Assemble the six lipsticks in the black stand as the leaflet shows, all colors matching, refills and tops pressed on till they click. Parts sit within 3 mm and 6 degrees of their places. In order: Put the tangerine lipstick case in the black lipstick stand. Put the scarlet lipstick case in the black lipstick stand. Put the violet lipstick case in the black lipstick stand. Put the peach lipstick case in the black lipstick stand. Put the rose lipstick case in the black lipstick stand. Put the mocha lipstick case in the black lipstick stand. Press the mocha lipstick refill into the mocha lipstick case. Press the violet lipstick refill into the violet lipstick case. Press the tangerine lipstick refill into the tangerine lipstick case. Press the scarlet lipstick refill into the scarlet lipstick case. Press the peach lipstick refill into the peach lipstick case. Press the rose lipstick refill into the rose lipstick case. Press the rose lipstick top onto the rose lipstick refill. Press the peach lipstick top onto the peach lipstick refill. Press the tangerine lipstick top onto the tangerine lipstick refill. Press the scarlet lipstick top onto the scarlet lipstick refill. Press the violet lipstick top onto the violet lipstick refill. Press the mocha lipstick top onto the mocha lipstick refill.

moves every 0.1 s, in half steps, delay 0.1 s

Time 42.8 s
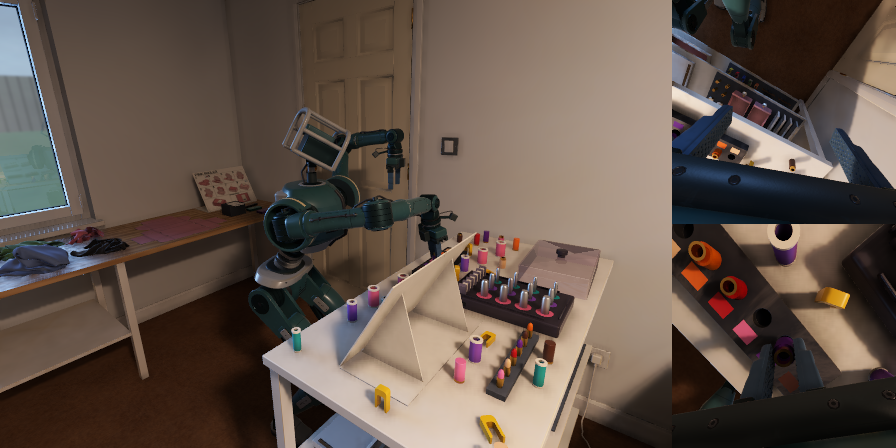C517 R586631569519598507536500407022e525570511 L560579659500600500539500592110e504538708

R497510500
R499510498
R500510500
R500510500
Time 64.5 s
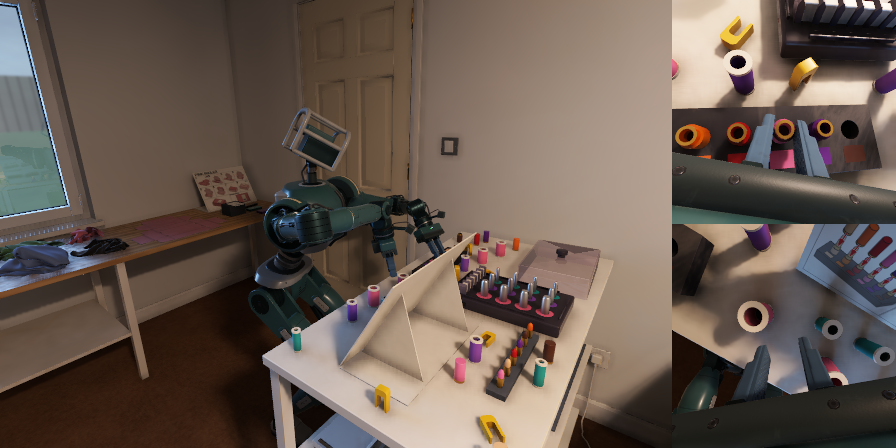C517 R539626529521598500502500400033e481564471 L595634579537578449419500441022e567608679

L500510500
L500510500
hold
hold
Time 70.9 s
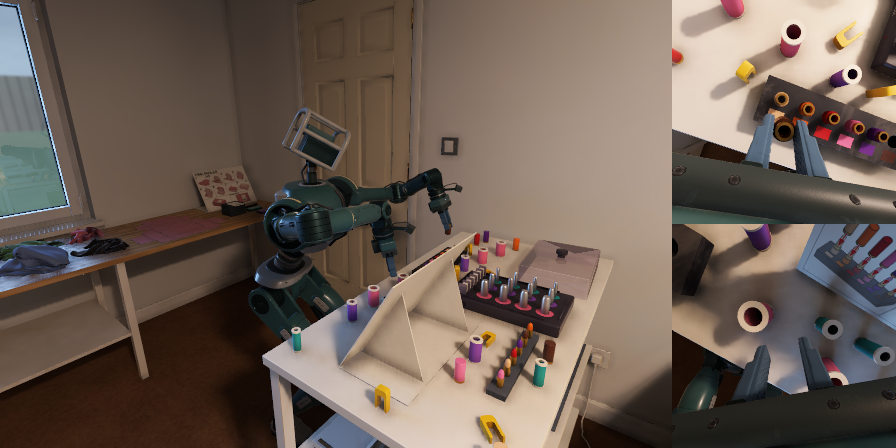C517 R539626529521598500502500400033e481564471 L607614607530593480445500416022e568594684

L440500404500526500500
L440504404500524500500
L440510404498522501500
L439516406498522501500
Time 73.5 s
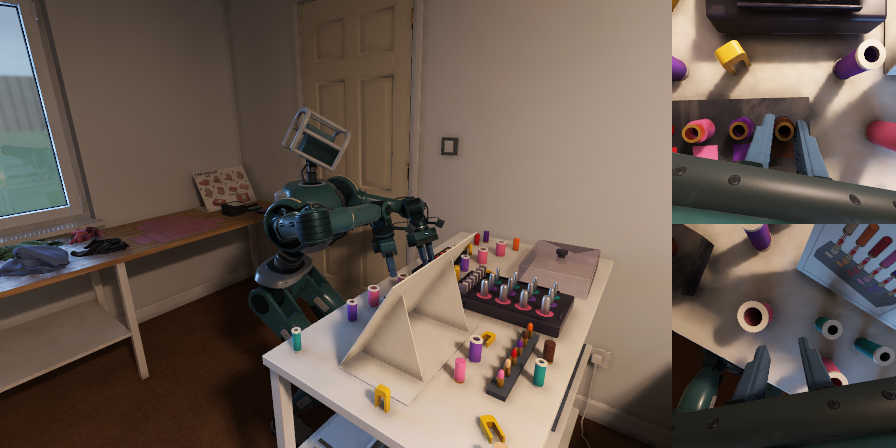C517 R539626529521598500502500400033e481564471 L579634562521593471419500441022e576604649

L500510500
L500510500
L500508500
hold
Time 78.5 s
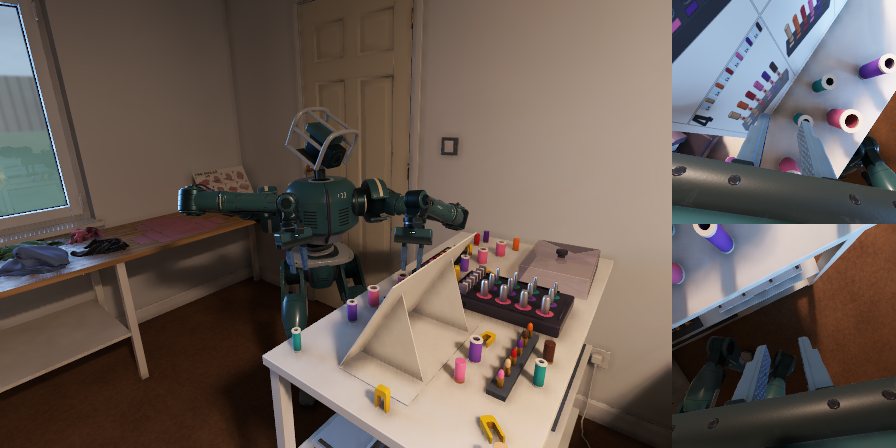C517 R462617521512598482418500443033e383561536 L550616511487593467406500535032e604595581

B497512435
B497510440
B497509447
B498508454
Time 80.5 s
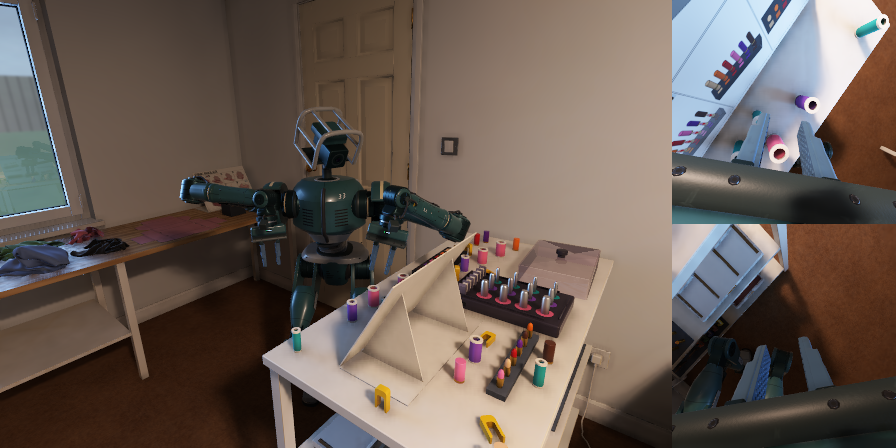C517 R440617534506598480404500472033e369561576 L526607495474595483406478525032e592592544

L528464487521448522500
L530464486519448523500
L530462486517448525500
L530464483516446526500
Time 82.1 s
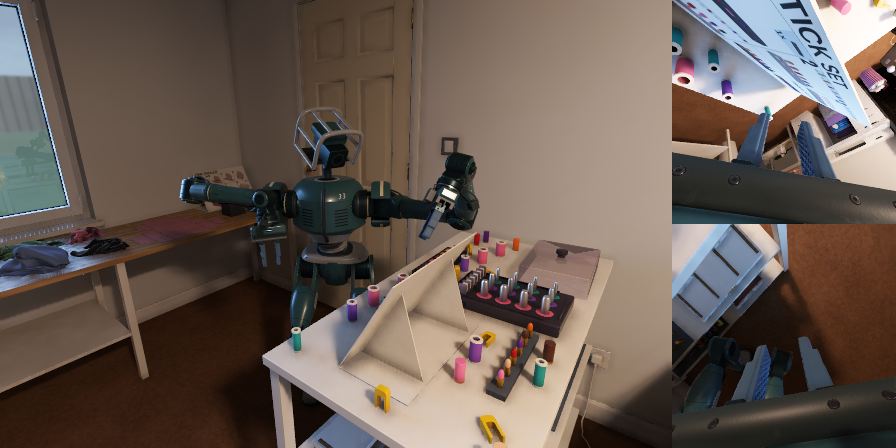C517 R440617534506598480404500472033e369561576 L553577481450579465500460408032e601584552

L530480483523450525500
L529484484520450525500e508492509
L529488484520450525500e509492511
L531490485520448525500e509494511
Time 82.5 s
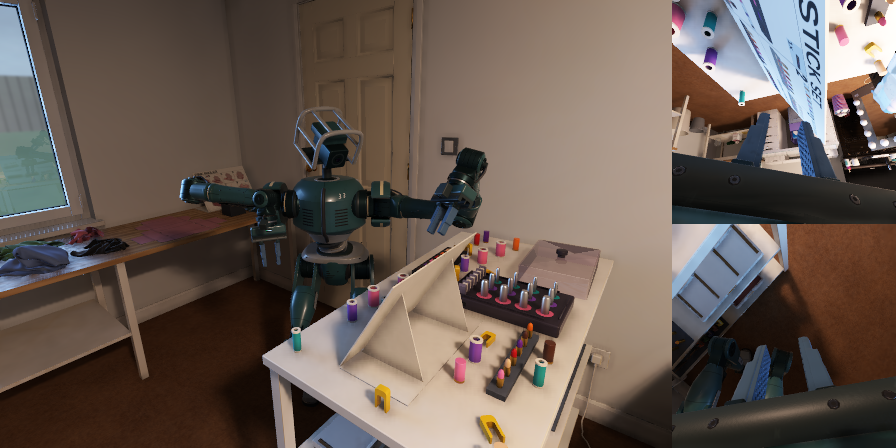C517 R440617534506598480404500472033e369561576 L560573478450576459544482412032e601583552

L530492486520448525500
L530492486522448524500
L531496488522448524500
L531500488522448521500
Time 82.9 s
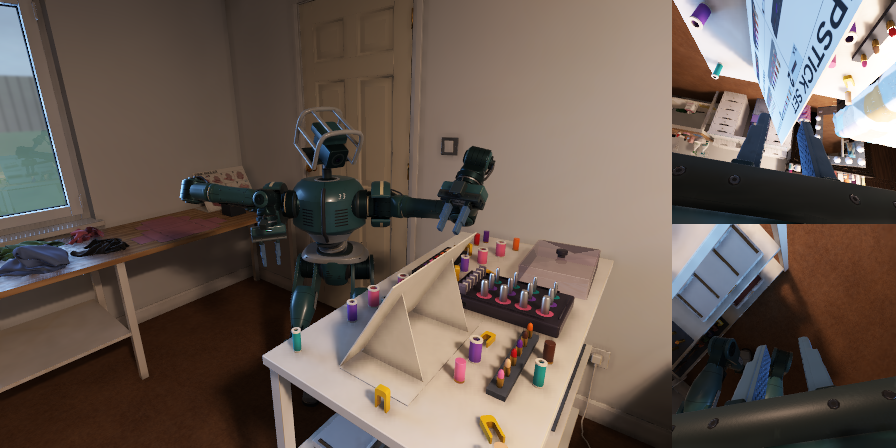C517 R440617534506598480404500472033e369561576 L566571475452574453572502431032e603582554

L532502489522448521500
L532502489523448522500
L534504491525450521500
L532508492525450521500
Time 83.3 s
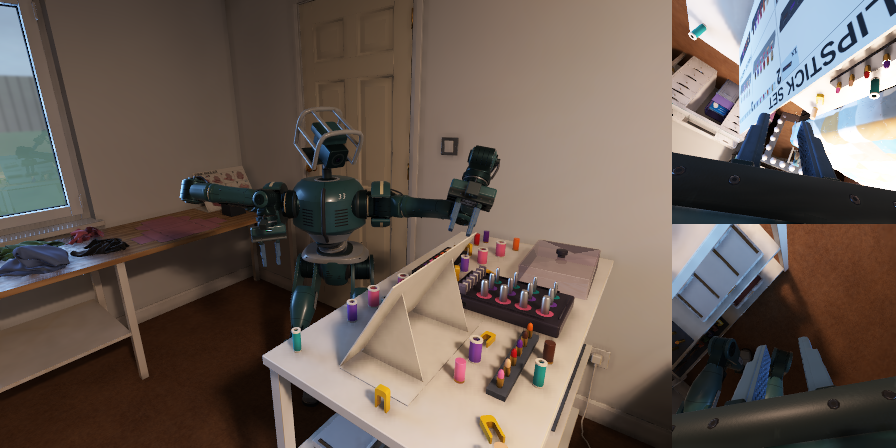C517 R440617534506598480404500472033e369561576 L574572472460576449591527469032e603581555

L534512491526450523500
L534514491526450525500
L534516491526450525500
L534518491523452525500e501494502
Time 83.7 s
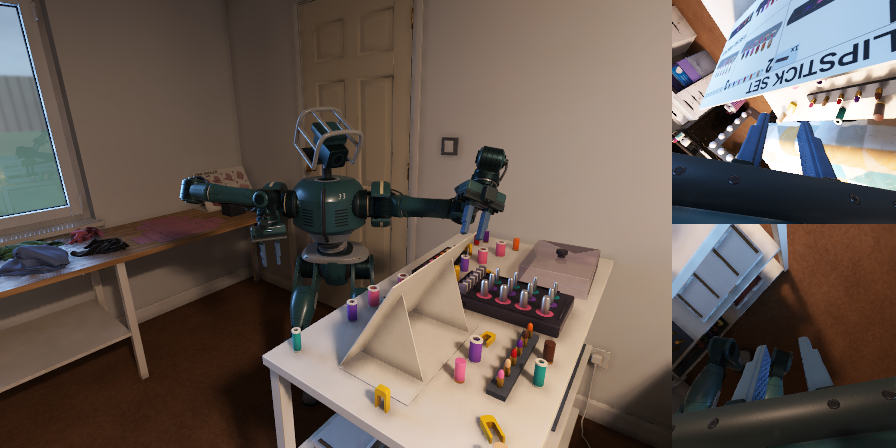C517 R440617534506598480404500472033e369561576 L581574470465580451589545509032e602580554

L534520491523452525500
L535524489521450526500
L534528488520450528500
L535530487519448526500
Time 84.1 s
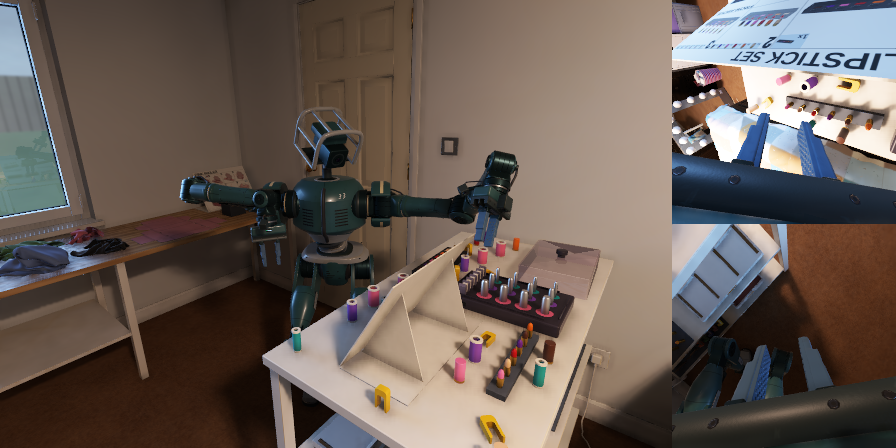C517 R440617534506598480404500472033e369561576 L588579468467582452569555547032e602580554

L535530487517448525500
L534534488518448522500
L533536486518446522500
L531536485518446519500
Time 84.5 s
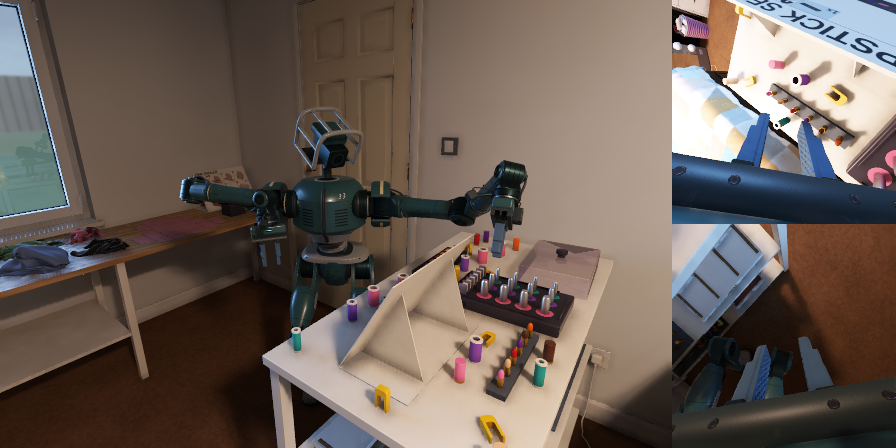C517 R440617534506598480404500472033e369561576 L595586466471583452535556575032e602582554

L530536486518446519500
L528538487518446519500
L527538486516444520500
L524538485516446520500e494498492
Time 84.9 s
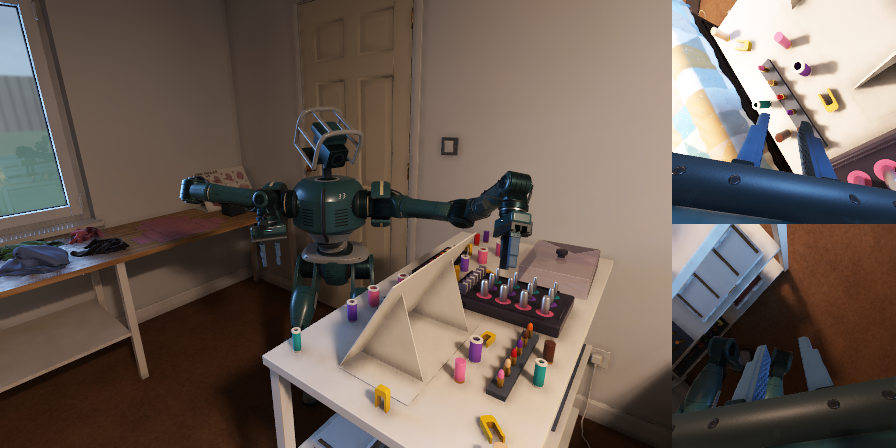C517 R440617534506598480404500472033e369561576 L601594463478586453495547588032e602583553

L523538487518446522500
L523538487516446523500
L520542486513446525500
L520544486510448525500
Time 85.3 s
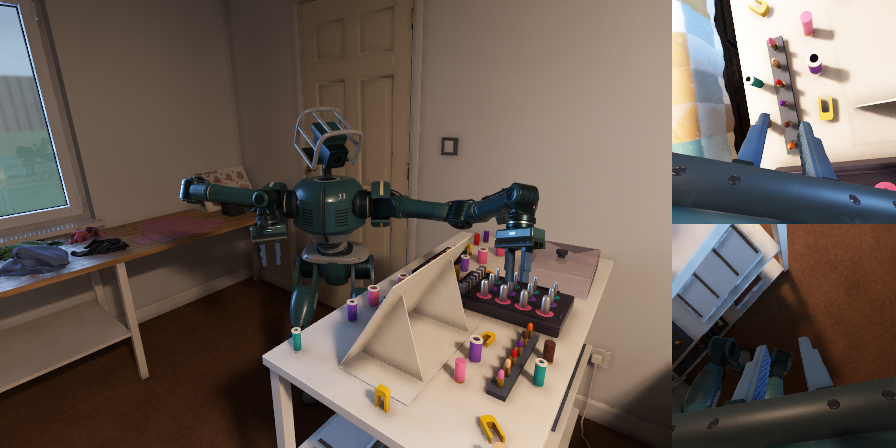C517 R440617534506598480404500472033e369561576 L606602460482588457453531583032e599583550

L520548486510448525500
L520550486510448528500
L517556486507448528500
L513564487505456525500
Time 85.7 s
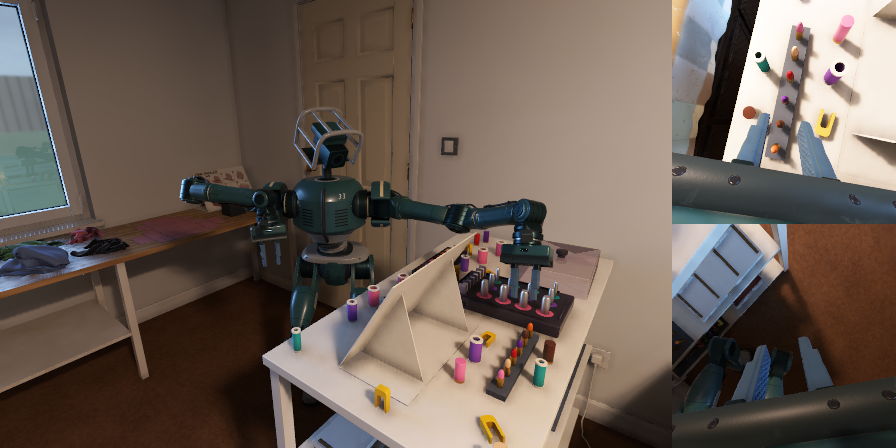C517 R440617534506598480404500472033e369561576 L610612457481588457421512560032e598586549

L510570490504464520500
L508564494503478513500
L503552497501490507500
L502528499
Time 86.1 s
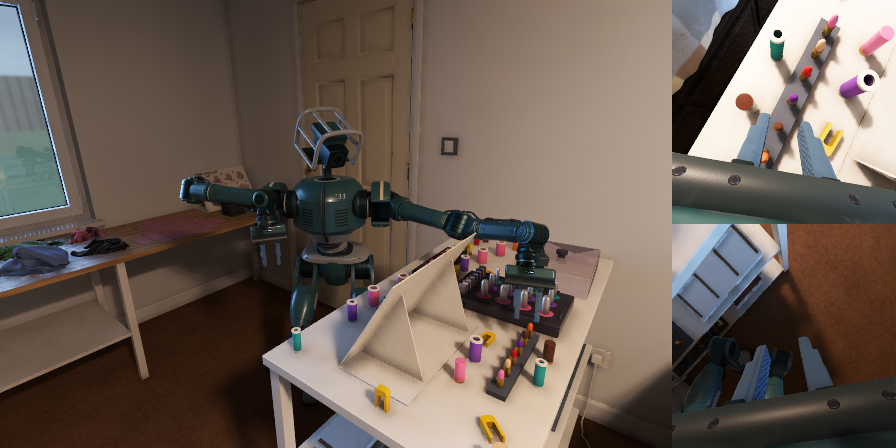C517 R440617534506598480404500472033e369561576 L612626455480587455409500541032e598592549

hold
L500500500
hold
L500504500
L500514500
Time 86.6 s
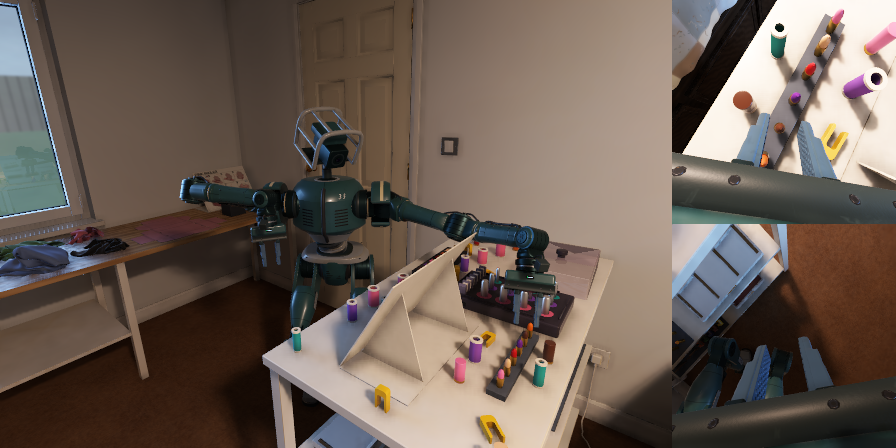C517 R440617534506598480404500472033e369561576 L612628455479586454409500541032e598594549

L500526497
L500532497
L499536498
L500534500
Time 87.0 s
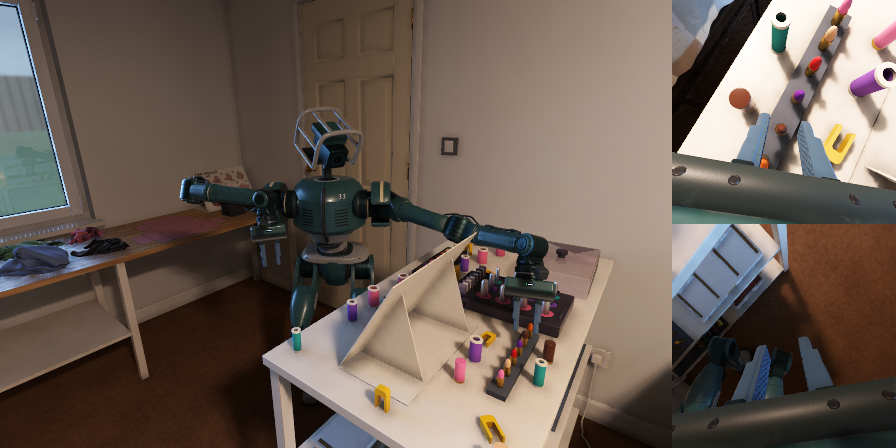C517 R440617534506598480404500472033e369561576 L612634455480587454409500541032e598596549

L500528500
L500520500
L500512500
L500506500
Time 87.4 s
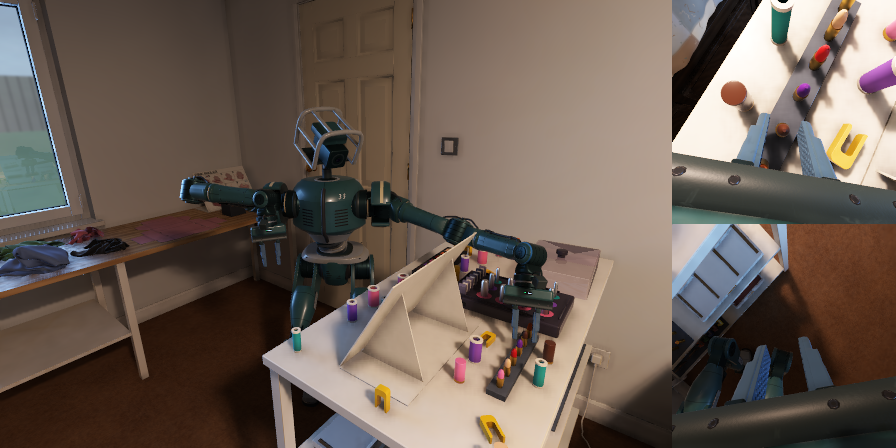C517 R440617534506598480404500472033e369561576 L612639455480587454409500541032e597599550

hold
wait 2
L502500499
L503498497
hold
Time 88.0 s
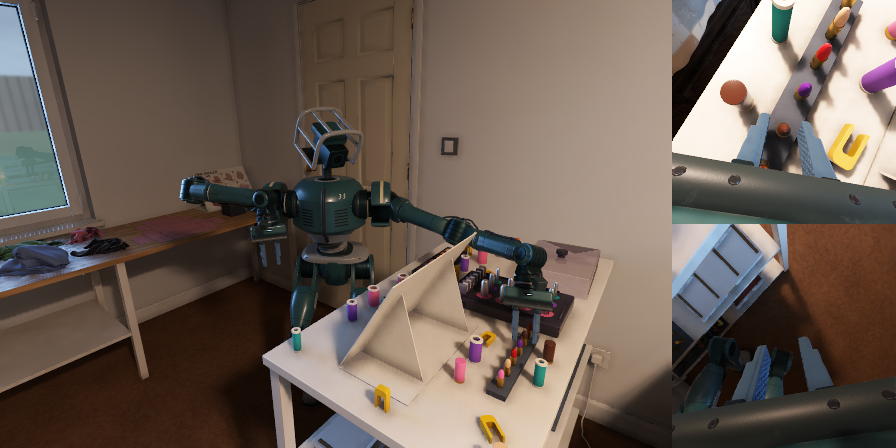C517 R440617534506598480404500472033e369561576 L612640455480587454409500540032e597599550

hold
hold
L500502500500500500474
hold
L500500500
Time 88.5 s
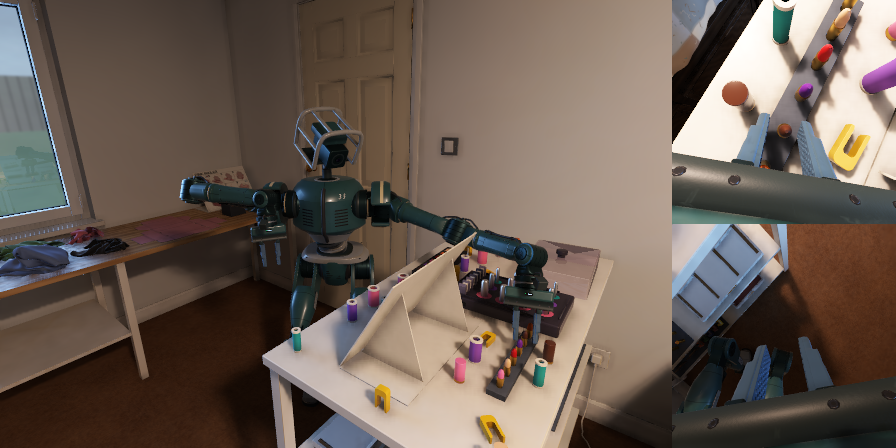C517 R440617534506598480404500472033e369561576 L613640454480587454409500541028e597599549

hold
hold
hold
L500490500
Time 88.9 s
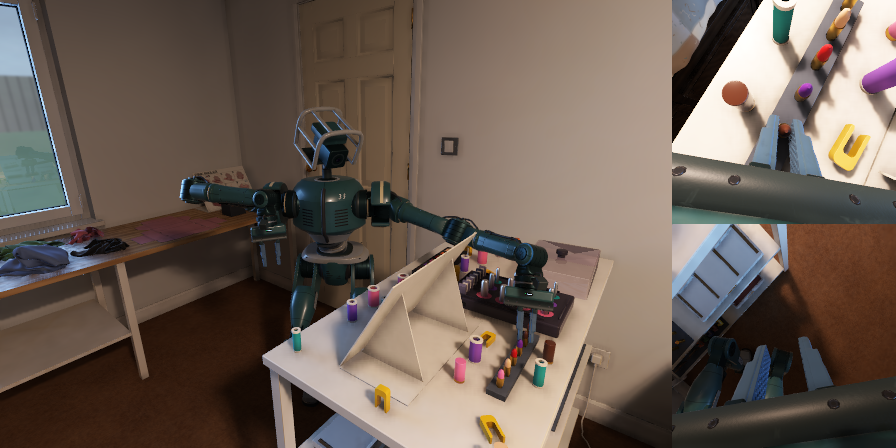C517 R440617534506598480404500472033e369561576 L612640454480587454409500541013e597599549

L500474500
L499448506500502500500e509474505
L499424514500506500500
L498412535500510500500
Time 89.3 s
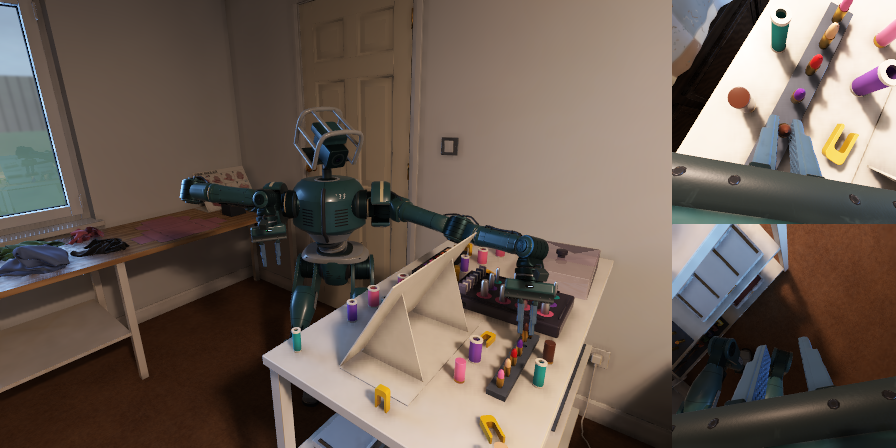C517 R440617534506598480404500472033e369561576 L612632455479587454409500542013e598596549

L491416559501514502500
L490430580501516502500
L489448597501518502500
L488464608501522502500
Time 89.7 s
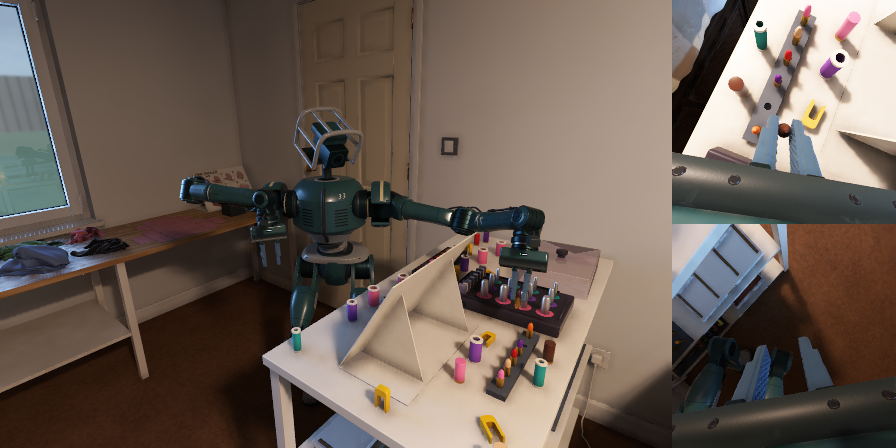C517 R440617534506598480404500472033e369561576 L611615468475586456414501550013e606592558

L487476614501524502500
L485484615501524502500
L482490618504524502500
L482492618503524503500
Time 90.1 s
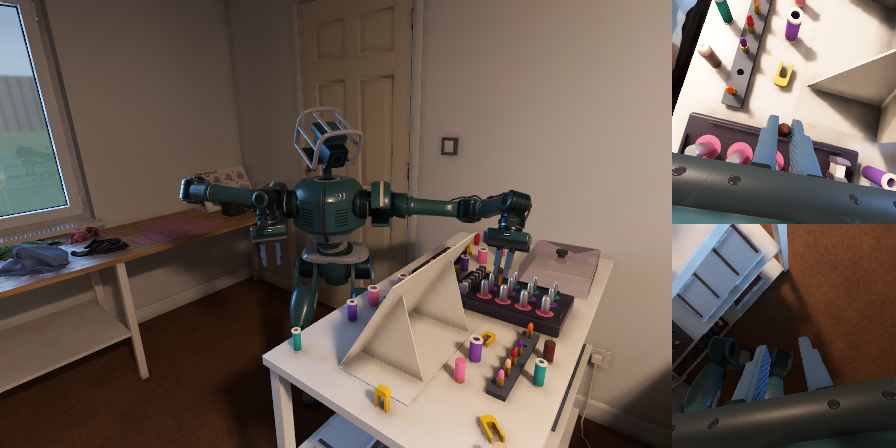C517 R440617534506598480404500472033e369561576 L608610491469587461423501564013e617588580

L482494618501524502500e513442614
L480494617501524502500
L474496617501526502500
L469498613501526502500
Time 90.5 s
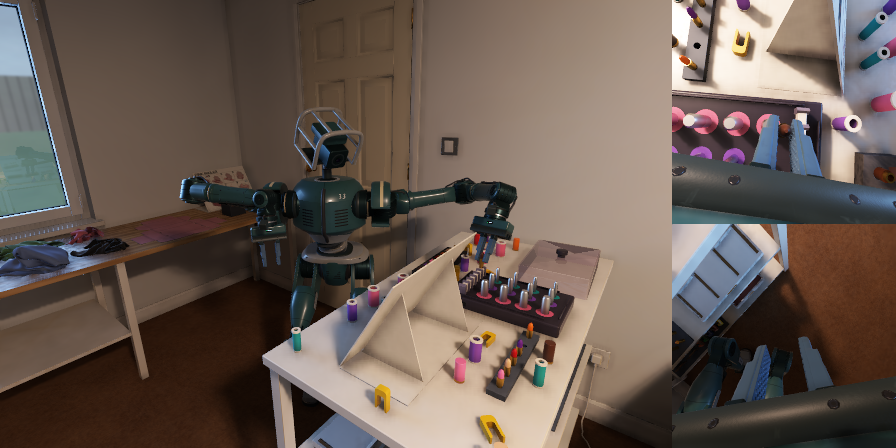C517 R440617534506598480404500472033e369561576 L603608516463587467435501576013e620576604

L465500612501524502500
L455504609501522502500e477486591
L444510602501522502500
L436518596501522502500
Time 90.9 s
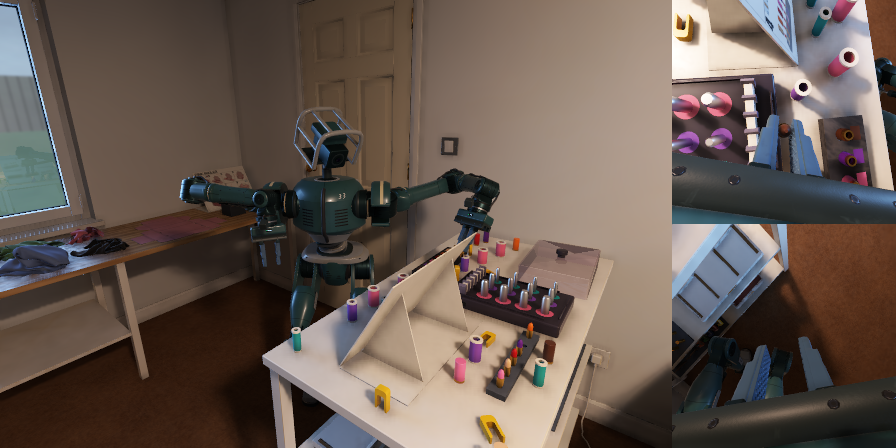C517 R440617534506598480404500472033e369561576 L595608538458587474448501586013e616570625

L432524591501520502500
L435532584501516502500
L441544576501514502500
L456550557501512502500e474510544
